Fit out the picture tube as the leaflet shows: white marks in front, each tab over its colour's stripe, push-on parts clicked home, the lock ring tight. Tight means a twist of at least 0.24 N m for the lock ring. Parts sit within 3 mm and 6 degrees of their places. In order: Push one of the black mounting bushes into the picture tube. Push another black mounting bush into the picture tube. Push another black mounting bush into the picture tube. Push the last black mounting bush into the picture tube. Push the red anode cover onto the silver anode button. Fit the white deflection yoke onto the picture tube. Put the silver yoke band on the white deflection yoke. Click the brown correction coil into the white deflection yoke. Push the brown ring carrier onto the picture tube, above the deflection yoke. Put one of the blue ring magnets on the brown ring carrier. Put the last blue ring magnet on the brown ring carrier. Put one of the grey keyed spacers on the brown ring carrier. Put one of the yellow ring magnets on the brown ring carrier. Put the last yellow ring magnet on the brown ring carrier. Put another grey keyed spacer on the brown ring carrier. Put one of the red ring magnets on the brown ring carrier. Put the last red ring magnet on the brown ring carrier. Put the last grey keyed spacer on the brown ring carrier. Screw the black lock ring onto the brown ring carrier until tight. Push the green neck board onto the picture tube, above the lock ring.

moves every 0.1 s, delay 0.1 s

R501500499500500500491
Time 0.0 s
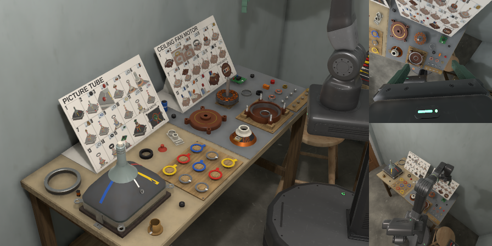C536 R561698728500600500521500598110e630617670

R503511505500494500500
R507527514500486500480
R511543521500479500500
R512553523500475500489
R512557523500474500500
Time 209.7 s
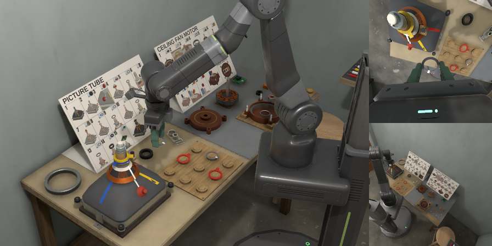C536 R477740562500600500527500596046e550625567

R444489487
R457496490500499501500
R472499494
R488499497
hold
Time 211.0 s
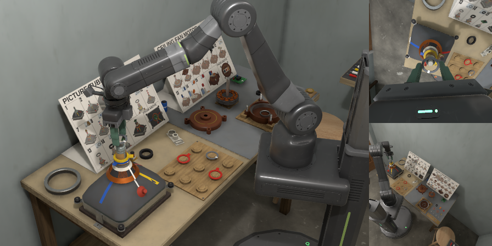C536 R450735555500600500525500597046e533635563

R502523501
R501526500499500499500
R501521500
R502516501
R502511501
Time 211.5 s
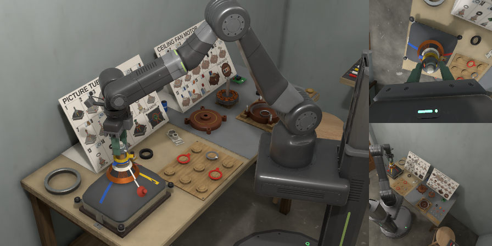C536 R450745555501600499525500597046e529638562

R501511501
R501512501
R501507501
hold
R502499500
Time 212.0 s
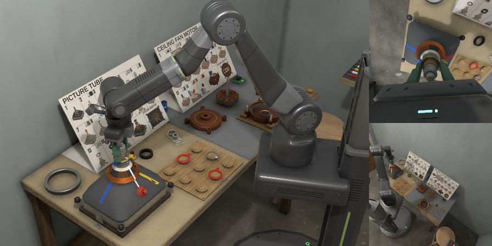C536 R450751555501600499525500597046e526640561

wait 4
R502499501
hold
hold
R502499501500500500510
R502499501500500500508
hold
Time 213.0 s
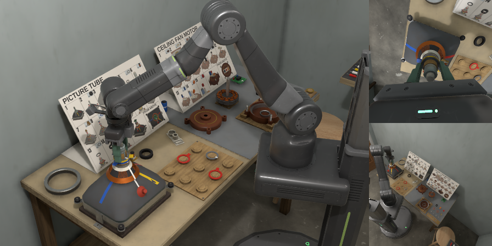C536 R450751555500600499525501597046e527640561

hold
hold
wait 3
R501478501
R502456501500499500500
R505444504500494500500
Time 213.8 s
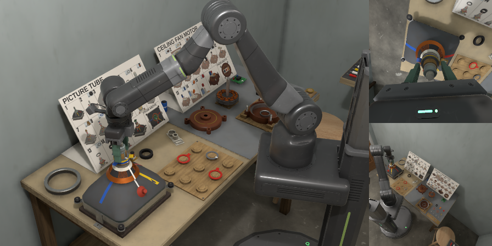C536 R451745555501600499525500597054e531637562

R508447510500490500500
R519468523500488500500
R531494534500487500500
R534519537500487500500
R532535535500487500503
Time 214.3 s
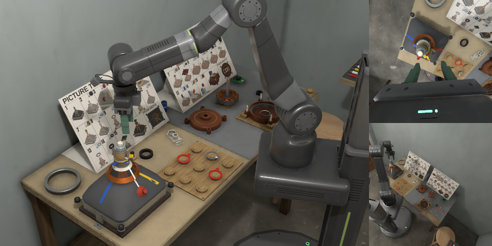C536 R460729566500600499505501600054e543628569

R530542533501487500500
R530543532501487500500
R530543531500487500500
R530543531500488500500
R529542532500488500500
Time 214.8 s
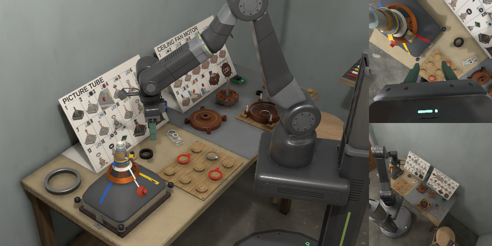C536 R475750583500600500482500598057e542629574

R529542532500487500500
R529543531500487500500
R529543530501487501500
R528544530501487501500
R527543528500488500500
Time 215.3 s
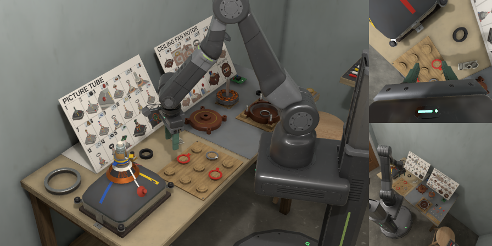C536 R492777601500600500456500590057e528637584

R519535520500491500500
R511524511500494500500
R506511505
R503503501501499500500
hold
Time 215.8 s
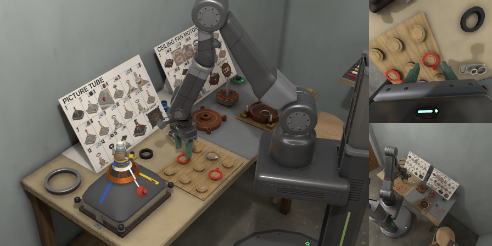C536 R499791609500600500446500584057e519644590

hold
R500499500
hold
R500499500
R499499500
hold
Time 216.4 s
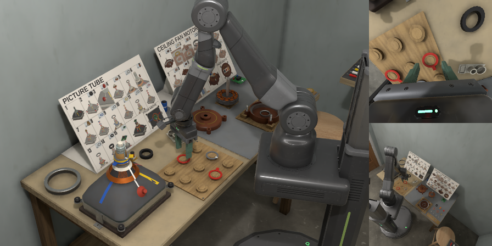C536 R499791609500600500445500584057e519644590

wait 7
R502500499
hold
hold
hold
hold
hold
hold
R501508500500501500500
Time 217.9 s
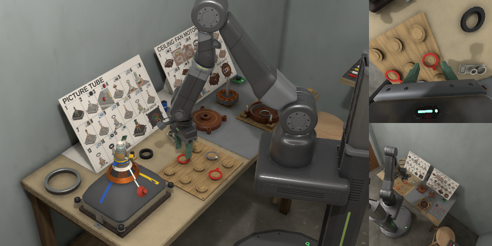C536 R499791609500600500445500584057e519644590

R500516500499502500500
R500515500
R501509500
R502506500
R501505500
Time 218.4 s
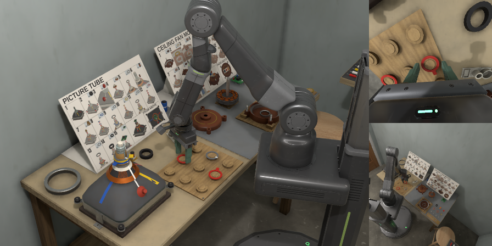C536 R499798609500600499447501585057e514650591

hold
hold
R501499500500500501482
hold
hold
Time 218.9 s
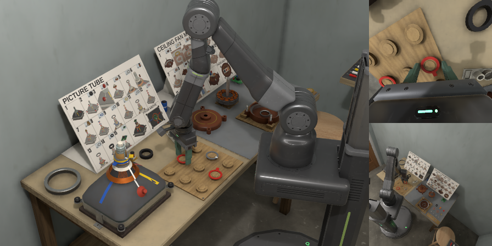C536 R499799609499600499447500585057e513650591

hold
hold
R501500499
hold
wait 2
R501496500
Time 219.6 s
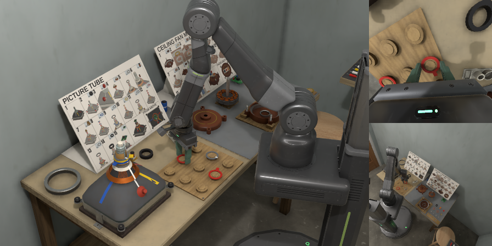C536 R499799609499600499447500585048e513650591

R500489499
R494474492500499500500
R486459484500497500500
R481450478500496500500
R479447475500496500500
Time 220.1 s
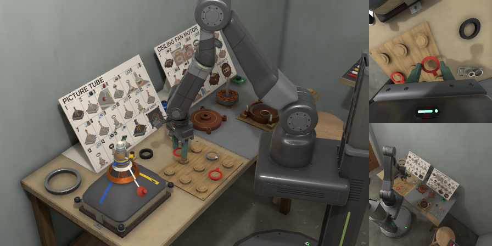C536 R494782603499600500444500583048e526639584

R477447474500495500500
R476448473500495499500
R476448472500496500500
R475449472500496500500
R473453469499496500500
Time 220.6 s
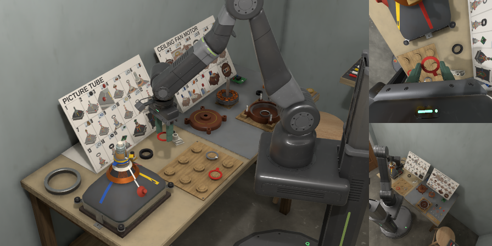C536 R481756590500600500438500578048e541629577

R469458466499496500500
R465464462500496500500
R463472459500495500500
R461481456500495500500
R461489456499496500500
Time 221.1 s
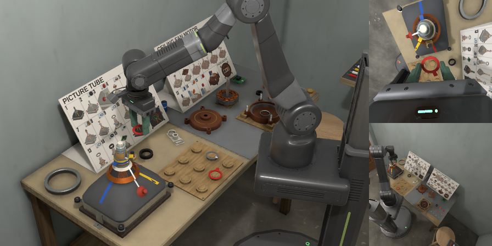C536 R460735566500600500430500572048e540630568

R469495465499497501500
R481499478
R492499490500499501500
R498499498
hold
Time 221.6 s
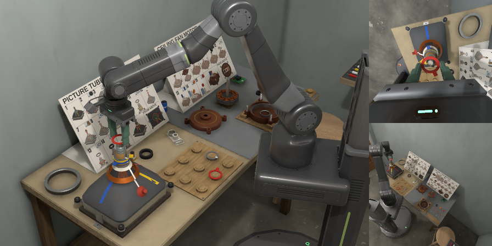C536 R450734555500600500428500570048e534635563

hold
hold
hold
hold
R501499502
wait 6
R502512500
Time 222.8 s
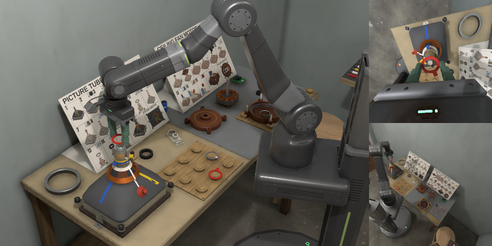C536 R450734555500600500428500570048e533635563

R502523500499500499500
R501526500
R501522500
R502516500
R502510501
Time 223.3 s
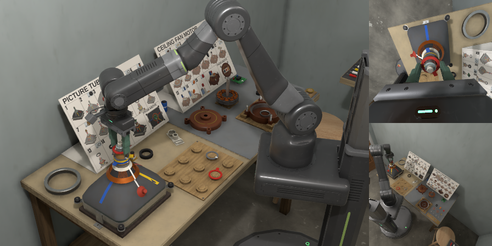C536 R450745555501600499428501570048e529638562

R501510501
R501511500
R501507500
hold
hold
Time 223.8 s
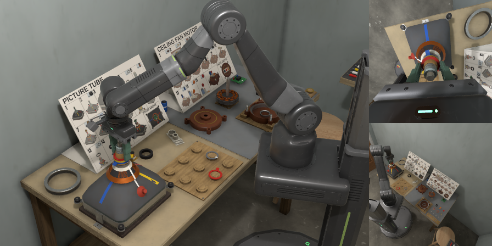C536 R450751555501600499428501570048e527640561

R501500501500500500510
R501500501500500500508
hold
hold
hold
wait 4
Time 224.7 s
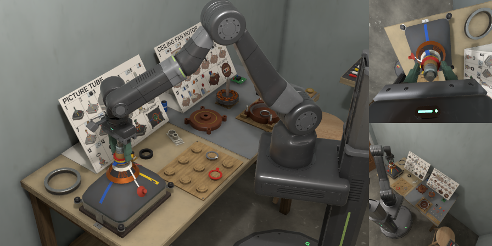C536 R450751555501600499428501570056e527640561

R501479501
R504462502
R518472512500497500500
R533496522500493500500
R540519526500492500500
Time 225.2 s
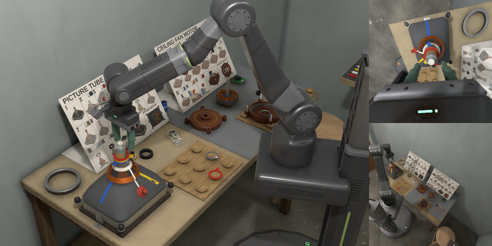C536 R455741558501600499426501567056e533635563

R543534525500492500500
R545538524500492500500
R549536522500492500500
R552533521500492500500
R553530520500492500500
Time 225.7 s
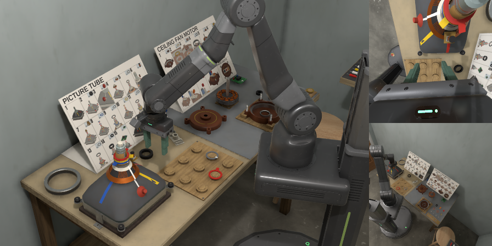C536 R480759571500600499416501555056e540630568

R554529519500492500500
R555528518500492500500
R555527517500492500500
R555528517500492500503
R553532516501492500500
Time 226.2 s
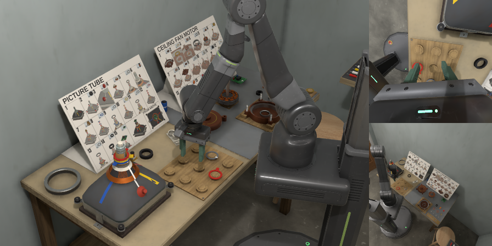C536 R513777582500600499408500540056e539630571

R548534515501492500500
R533530510500494500500
R517523505500496500500
R507513502
hold
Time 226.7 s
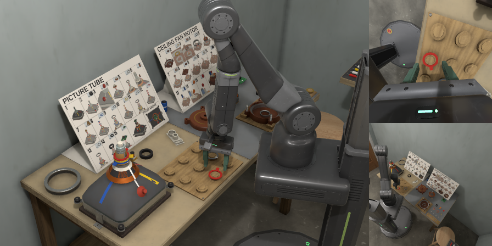C536 R528791587500600500405500531059e524641570

hold
hold
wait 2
R499500499
hold
hold
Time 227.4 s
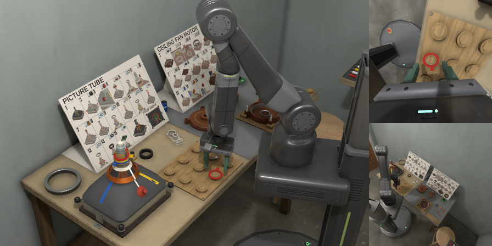C536 R528791587500600500405500531059e522642570

hold
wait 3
R501509500
R500517501
R499516502
R501510501
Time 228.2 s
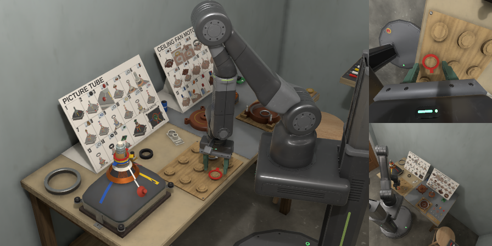C536 R527796587500600500405500531059e515648569

R502506499
R501504499
R501502500
R501501501
hold
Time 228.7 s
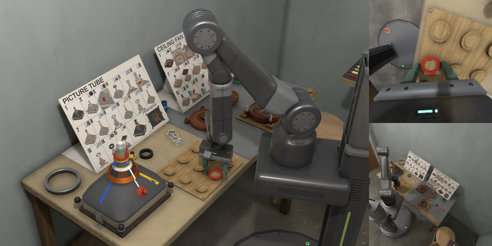C536 R527799587500600500405500531059e513651568

R500499500500500500480
hold
R501500500
hold
hold
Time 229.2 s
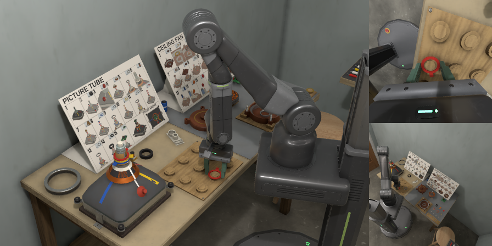C536 R527799587500600500405500531049e513651569

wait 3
R501496500
R500491500
R495483498
R490476494
R488473491500501500500
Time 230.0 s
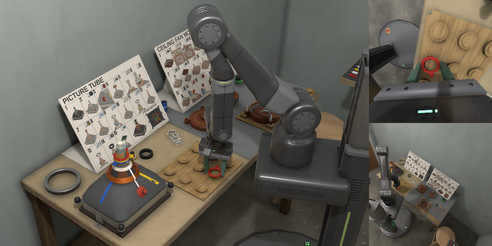C536 R526795587500600500405500531048e518646569

R484467488
R475457484499501500500
R469451481499502500500
R466450480500502500500
R462452480500502500500
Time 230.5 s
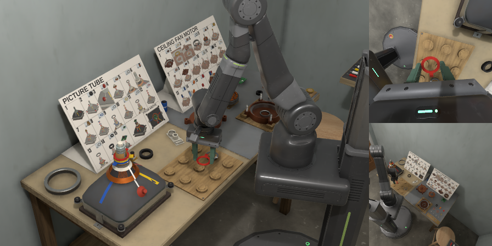C536 R513771578500600499406500533048e549626569

R459454480500502500500
R456457482500502500500
R454459483
R452461483500501500500
R451463483500502500500
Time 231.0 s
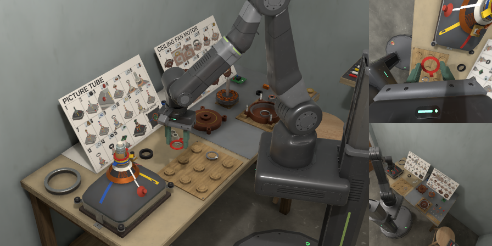C536 R489747567500600500407500536048e554624569

R449465484
R448466484500502501500
R447474484500502501500
R445486483500502500500
R455501486
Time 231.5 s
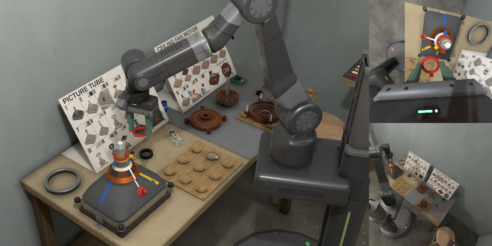C536 R463730559500600500408500539048e545628566

R476514493499501501500
R493516498
hold
R501501501
hold
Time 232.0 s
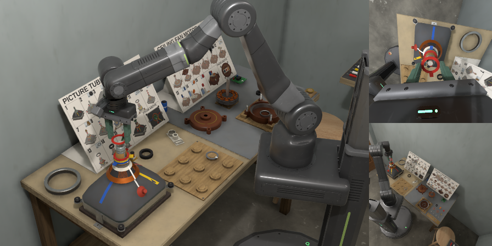C536 R450734555500600499409500541048e533635563

hold
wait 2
R502499501
R503499501
R502499501
hold
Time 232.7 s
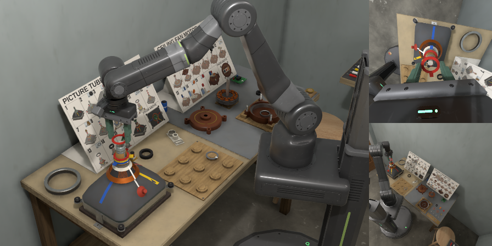C536 R450734555500600499409500541048e533635563

hold
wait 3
R501511501
R501522501501501500500
R501525501501501499500
R501521500
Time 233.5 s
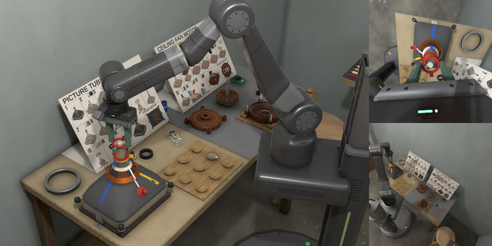C536 R450740555500600500409500541048e531636562

R502516501
R502510501
R501508501
R501509501
R501506500
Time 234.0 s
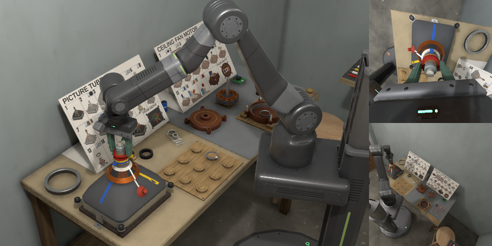C536 R450748555501600500409501541048e528639561

hold
hold
R501499501
R501499501500500500510
R501499501500500500509
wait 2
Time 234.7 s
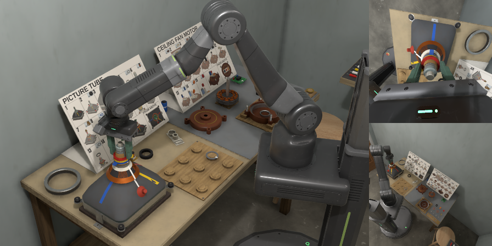C536 R450750555501600500409501541048e527640561

hold
hold
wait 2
R501481501
R503466503
R515481519500498501500
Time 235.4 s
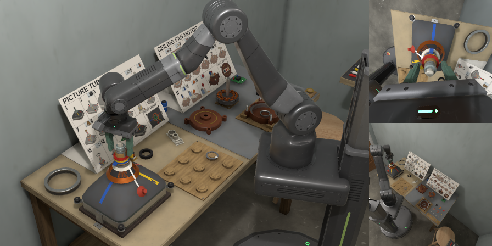C536 R450745555501600500409501541057e528639561

R527508536500496500500
R532523543499496500500
R533528542499496500500
R536529540500495500500
R538529538501495500500
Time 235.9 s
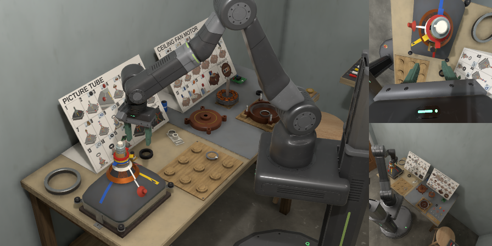C536 R465752575501600499406501535057e535633569

R541527536501496500500
R543525534500496500500
R546524532500495500500
R548523531500495500500
R549522529500496500500
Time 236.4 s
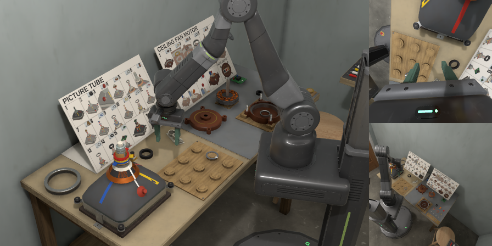C536 R488767594500600500404501526057e537631578

R549522527500496500500
R550522526500495500500
R549524526501495500500
R547528525501496500500
R543530523500496500500
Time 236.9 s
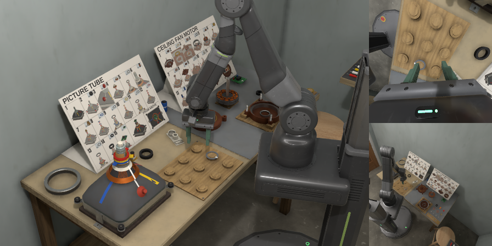C536 R517782610500600500401500517057e533634591

R530527516500497500500
R516521508500498500500
R506511502
R502503500
hold
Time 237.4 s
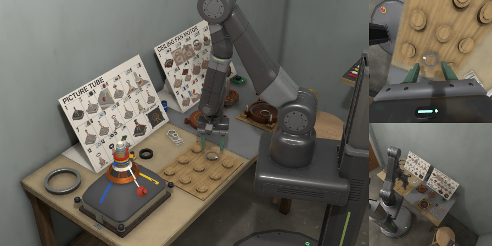C536 R526791615500600499401500514057e525641598

hold
hold
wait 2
R500500499
hold
hold
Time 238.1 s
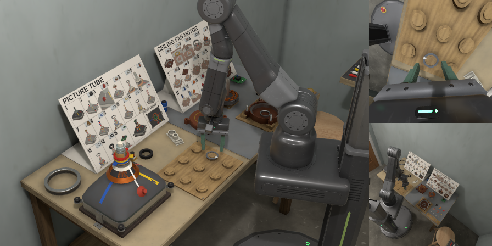C536 R526791614500600499401500514057e524642598

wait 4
R500509500
R499517500501500500500
R499515500
R500509499
R501506499
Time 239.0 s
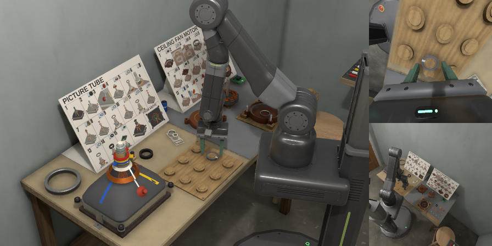C536 R525797614500600500401500514057e518647599

R501504500
R501502500
hold
hold
R500499500500500500481
hold
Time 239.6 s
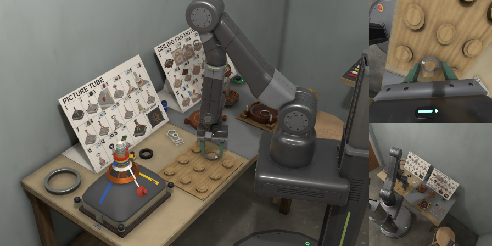C536 R526799614500600500401500514057e516649600

hold
R501500499
hold
hold
R501500500
